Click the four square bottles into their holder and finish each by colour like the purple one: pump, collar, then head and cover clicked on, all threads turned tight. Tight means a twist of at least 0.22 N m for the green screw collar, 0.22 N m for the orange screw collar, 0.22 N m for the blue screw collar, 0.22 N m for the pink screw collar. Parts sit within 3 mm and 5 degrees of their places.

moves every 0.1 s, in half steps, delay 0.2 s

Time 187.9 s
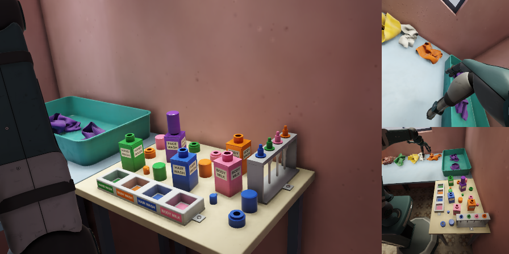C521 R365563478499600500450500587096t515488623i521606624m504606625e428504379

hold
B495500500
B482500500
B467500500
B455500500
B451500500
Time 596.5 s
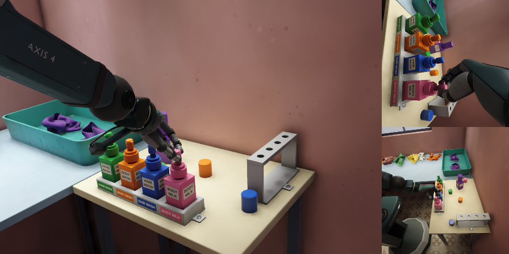C521 R485581424549586513496487599009t514533624i523557625m506559624e428495320

R501512498
hold
R500512500
hold
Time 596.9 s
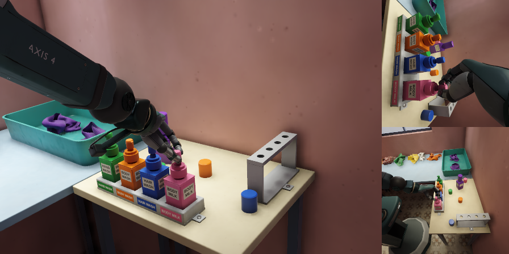C521 R485582424550586514495487599009t513534624i523556625m507559624e428495320

hold
R501506498
R501502498
R500502500
R500502500
hold
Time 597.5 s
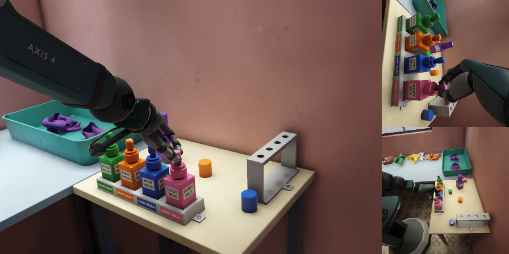C521 R484581424549586513495488599009t514533624i523556625m507559624e428495320

hold
Rt503511497i499494498m499495498
Rt499500500i500499500m500499500
Rt500498500i500502500m500502500
Rt500496500i500504500m501504500
Rt501493500i500511500m500509500
Rt502493500i500512500m500509501
Rt502497500i500507500m500505501
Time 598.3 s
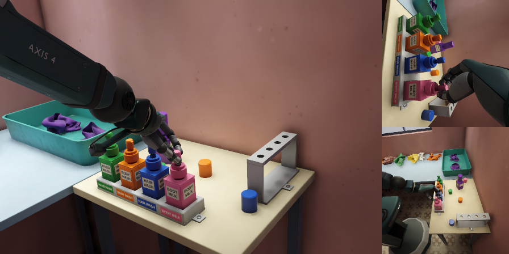C521 R484582424549586513496488599016t513530624i523560625m507562624e428495320

Rm500501501
R502484501499502502500
R503458502501504506500
R506446506502514516500
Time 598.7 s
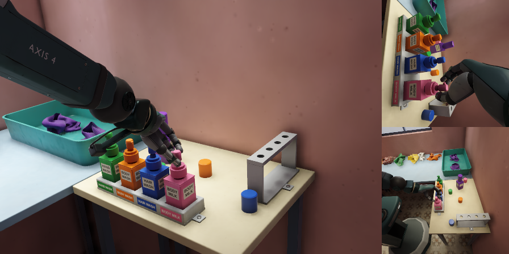C521 R485581424549586513496488599029t515525624i523569625m507569625e428495320

R511454509500524529500
R513470513501532536500
R513486513499534538500
R513496513499536538500
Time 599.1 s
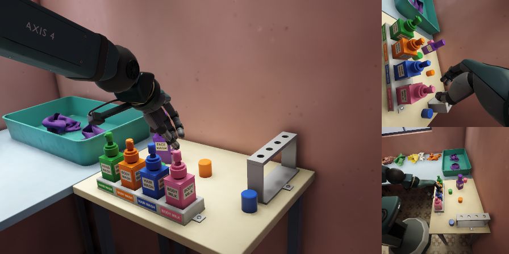C521 R486572426536593508511488599028t515525624i523569625m507569625e427495319

R516504513501538536500
R514510511501536532500
R511518509500530526500
R507520504499520516500
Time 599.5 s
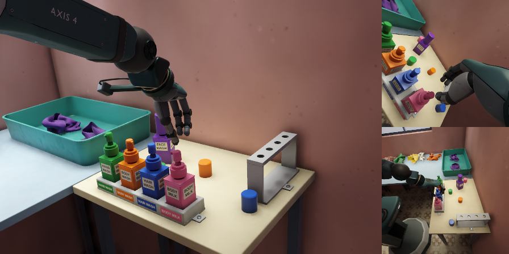C521 R488571428510599501540495591028t515525624i523569625m507569625e431495326

R503516502500508507500
R501518498
R501524498
R501526498
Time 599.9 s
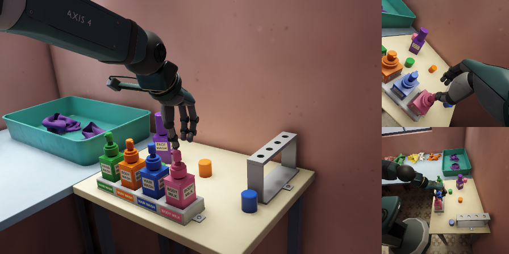C521 R488575429500600500552500586028t515525624i523569625m507569625e433495330

R501536498
R501534498t500499501
R501532498
R502524501
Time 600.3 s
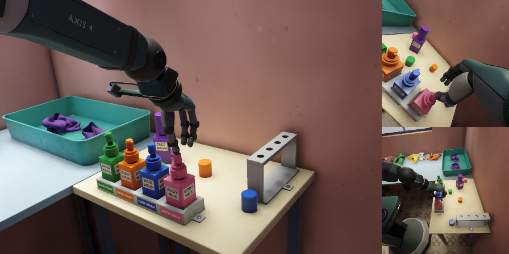C521 R488578429500600500552500586027t516526623i523569625m507569625e434495331

R502512501t499498502
R502498501
R502484501t500498501
R493476507501496498500t500498500
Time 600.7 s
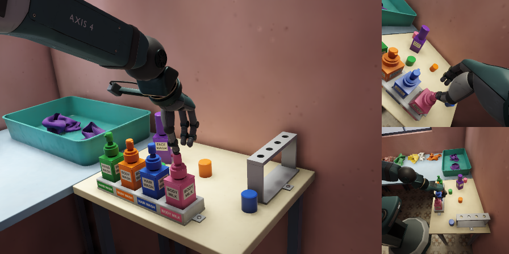C521 R488577429499600499552501586027t515526625i523569625m507569625e434495331

R477474516501492498500t500500499
R459482533501488498500
R441490547500484500500
R438502548500482500500
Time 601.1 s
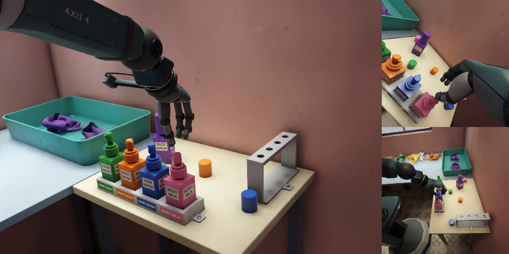C521 R485573432500600500548500588029t515525625i523569625m507569625e433495330

R449512538500486500500
R468514524502492501500
R484514511
R494518501
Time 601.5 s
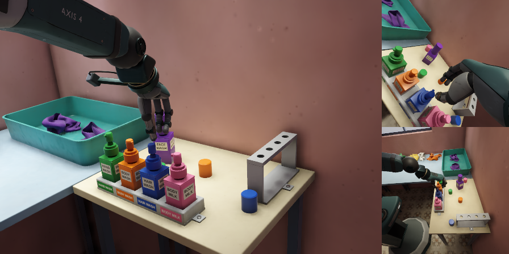C521 R474574441500600500538500593029t515525624i523569625m507569625e434495334

R498524499
R500528500
R501538498
R501540498
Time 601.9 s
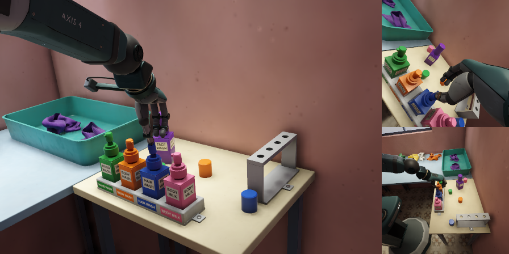C521 R473576441500600500538500593028t515525624i523569625m507569625e434496335

hold
R502524501t500500501
R503512502t501499502
R502498501
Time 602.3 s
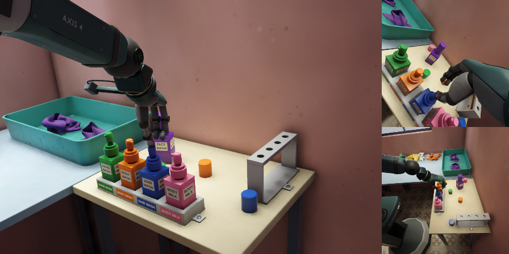C521 R472578441500600500538500593027t515526623i523569625m507569625e434496336

R502484501
R493476507503498499500
R477474516501494498500
R459484531501488498500t500500499
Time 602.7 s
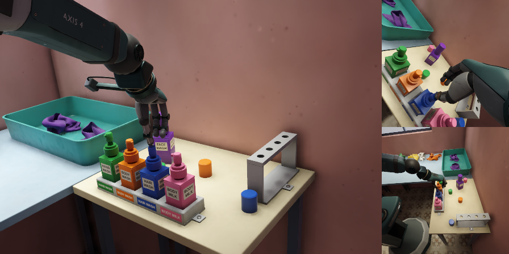C521 R472575441500600500537501593029t515525625i523569625m507569625e434496335

R442494546500484500500
R438504548500484500500
R451514540500488500500
R469516523502492501500
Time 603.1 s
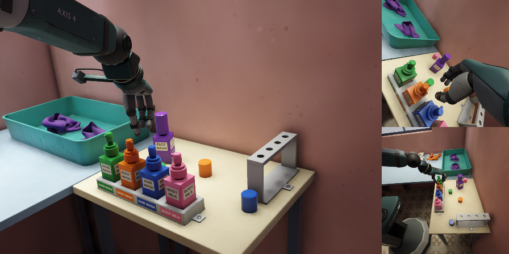C521 R463573449500600500528500596028t516525624i523569625m507569625e434496338

R485514509
R494516501
R498522499
R501526498
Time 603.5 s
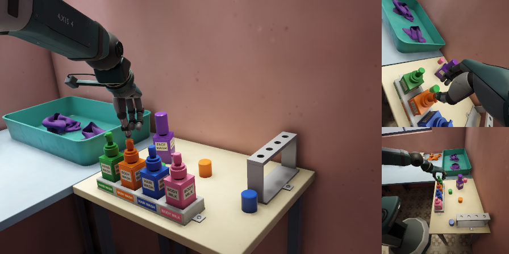C521 R457576453500600500524500597028t516525624i523569625m507569625e434497342

R501530498
R501534498t499499501
Rt499499501
R502526501
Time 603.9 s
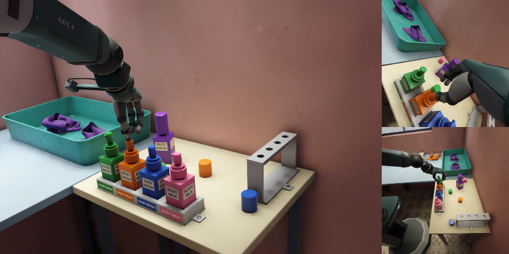C521 R457578453500600500524500597027t515526623i523569625m507569625e434497343

R503514502500500500500t500497502
R503502502
R502490501
R494480506503498499500t500498501
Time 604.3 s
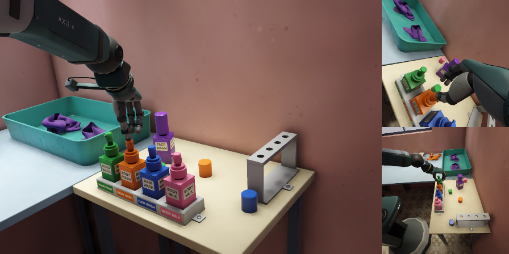C521 R457577453500600499524501597028t515526624i523569625m507569625e434497343

R479474515503494499500t501500500
R459480531500490500500t500501499
R442488546500486500500
R439498546500486500500
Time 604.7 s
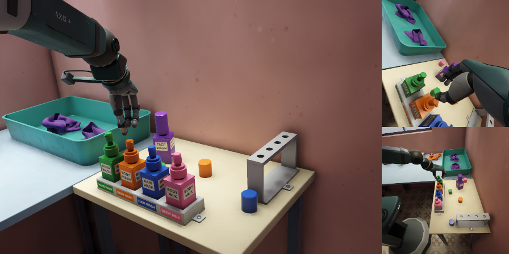C521 R454573456500600500521500598029t515524625i523569625m507569625e434497343

R451508535500490500500
R470514521502494501500
R485514509
R494518501
